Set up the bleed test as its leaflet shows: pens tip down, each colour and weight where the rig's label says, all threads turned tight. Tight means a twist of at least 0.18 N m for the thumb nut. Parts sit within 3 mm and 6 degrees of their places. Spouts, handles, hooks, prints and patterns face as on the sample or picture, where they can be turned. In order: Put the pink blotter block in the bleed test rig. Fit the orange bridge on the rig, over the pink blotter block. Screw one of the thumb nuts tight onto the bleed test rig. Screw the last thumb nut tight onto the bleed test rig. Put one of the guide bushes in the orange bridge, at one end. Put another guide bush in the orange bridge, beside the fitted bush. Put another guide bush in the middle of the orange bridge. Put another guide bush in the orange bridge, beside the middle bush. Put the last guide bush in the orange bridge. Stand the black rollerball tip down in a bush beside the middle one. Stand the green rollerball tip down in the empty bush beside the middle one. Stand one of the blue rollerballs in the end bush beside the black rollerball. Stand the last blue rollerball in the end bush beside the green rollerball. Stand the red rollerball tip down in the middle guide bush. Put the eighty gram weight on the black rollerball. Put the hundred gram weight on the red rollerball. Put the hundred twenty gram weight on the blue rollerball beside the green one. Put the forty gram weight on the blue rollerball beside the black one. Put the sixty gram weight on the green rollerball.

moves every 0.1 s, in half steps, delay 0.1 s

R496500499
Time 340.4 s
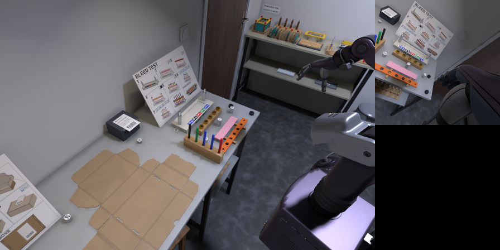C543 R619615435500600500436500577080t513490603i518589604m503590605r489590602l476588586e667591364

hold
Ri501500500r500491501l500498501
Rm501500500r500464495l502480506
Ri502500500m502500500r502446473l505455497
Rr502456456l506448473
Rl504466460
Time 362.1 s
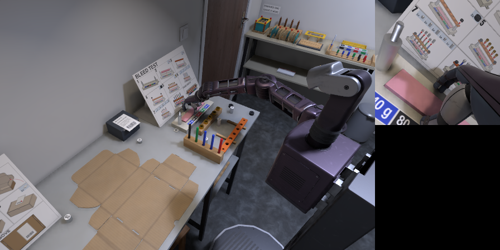C543 R507700492500600500417500556050t513508605i520571606m505571605r492534555l482533550e588635459

R496498501
R496498499
hold
R503498494
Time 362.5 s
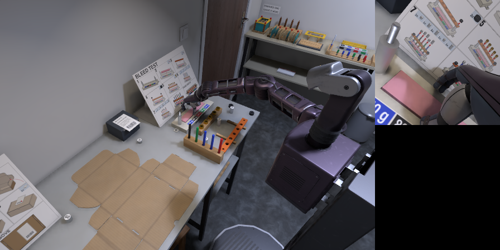C543 R507700493500600500417500556050t513508605i520571606m505571605r492534555l482533550e587636459

R510498492
R512498490
hold
hold
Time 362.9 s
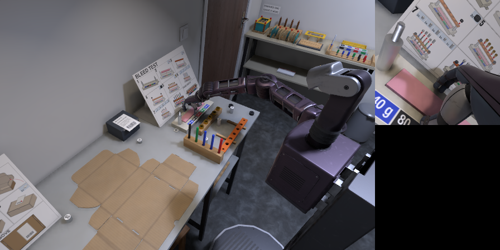C543 R508700492500600500417500556050t513508605i520571606m505571605r492534555l482533550e589635460

hold
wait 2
R500488498
R503474494t500504500i500497500m500497500
R517462487t500505500i500498500m500498500
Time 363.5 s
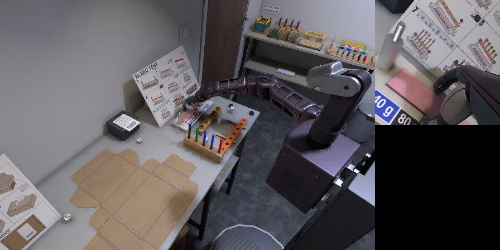C543 R508699492500600500417500556050t513508605i520571606m505571605r492534555l482533550e589635460

R535460474t500503500i500497500m500497500e546456517
R560470461t500504500i500498500m500497500e569452521
R579484448t500499500i500500499m500499500
R589494440t500499500i500499500
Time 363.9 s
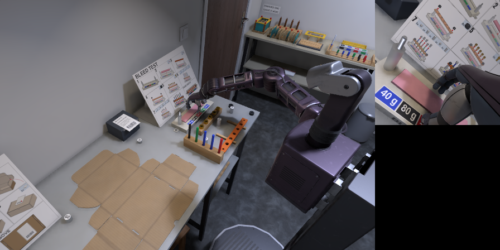C543 R515692488500600500417500556043t513512605i520568606m505568605r492534555l482533550e597627463

R591496438t500499500
R592498436
R592498436
R592496436
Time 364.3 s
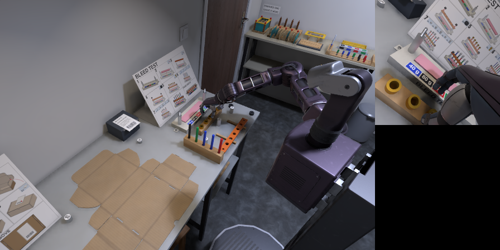C543 R533691476499600500417499556043t513512605i520567605m505567605r492534555l482533550e616623466

R591496438
R593498438
R591500440e585508484
R577510448e570508485
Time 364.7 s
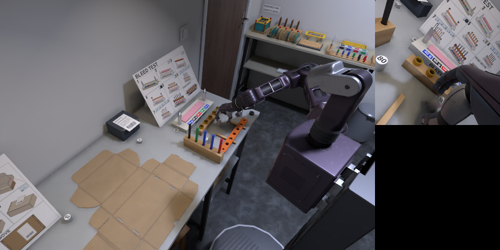C543 R552691464499600500417499556043t513512605i520567606m505567605r492534555l482533550e634625465

R561522459
R535530474
R514532489
R503520496
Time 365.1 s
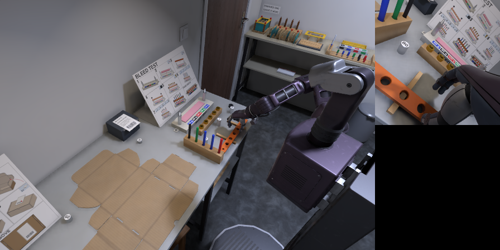C543 R564694456499600500417499556043t513512605i520567606m505567605r492534555l482533550e645627463

hold
hold
hold
R496512499
R494526499t500505500i500495500m500495500
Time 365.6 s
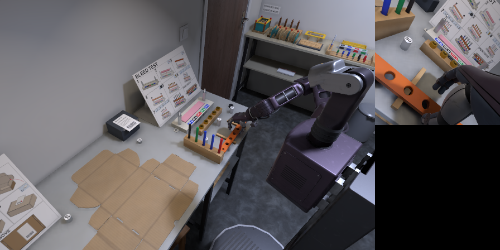C543 R565697456500600500417500556043t513512605i520567606m505567605r492534555l482533550e645629463

R496534499
R498532500t500505500i500494500m500495500
R498520498t500505500i500494500m500495500
Rt500504500i500494500m500495500
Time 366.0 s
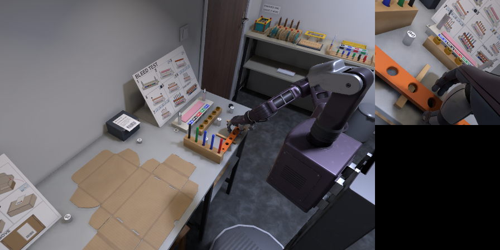C543 R564703456500600500417500556034t513516605i520562606m505563605r492534555l482533550e643632463

R498500498t500504500i500499500m500495500
Rt500502499i500498499m500499499
Rt500507499i500496499m500498499r500500499l500500499
Rt501511498i499494499m500496499r500500497l501500498
Rm500496499
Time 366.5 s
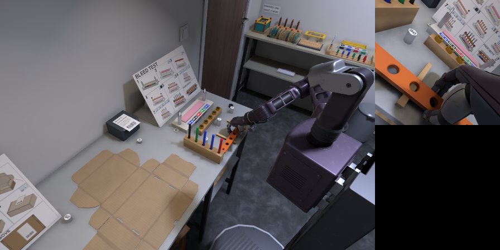C543 R564704456500600500417500556029t513518605i520559605m505560605r492534555l482533550e643633463

Ri499494499m500495499l501500498
Rr500500498l500500498
Rr499500498l500500498
Rr499500498l500500498
hold
Rr500500498l500501498
R500494498
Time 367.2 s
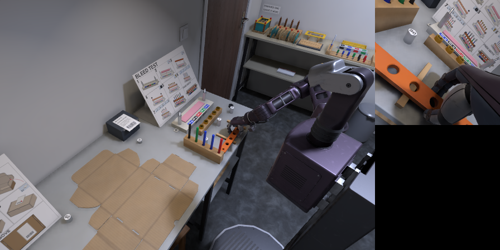C543 R564704456500600500417500556028t513518605i520558606m506559605r491534551l482533546e643633463

R500484498
R491474504r500501498l500501499
R477466514
R457460531
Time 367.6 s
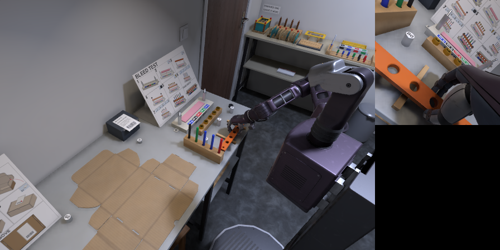C543 R563700457500600500417500556028t513518605i520558606m506559606r492534548l482534544e643631463

R438460545
R422460556e435462512
R415458563500498500500
R410454568
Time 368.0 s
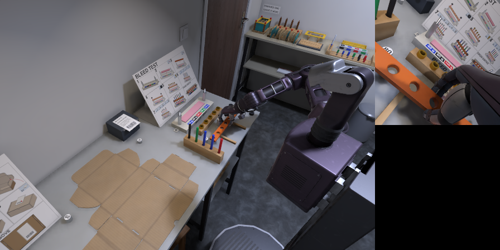C543 R551693466500600499417500555028t513518605i520558606m506559606r492534548l482534544e634626465

R410454568502500500500
R410454566
R410454566
R414454565
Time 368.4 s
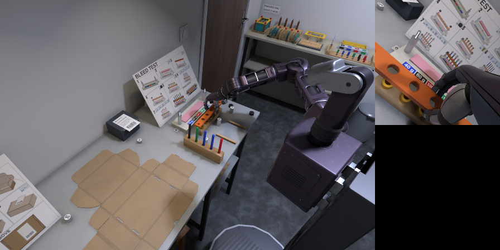C543 R532684481500600500417501555028t513518605i520558606m506559606r492534548l482534544e618619466

R417456563
R424462557
R438472545
R457486531
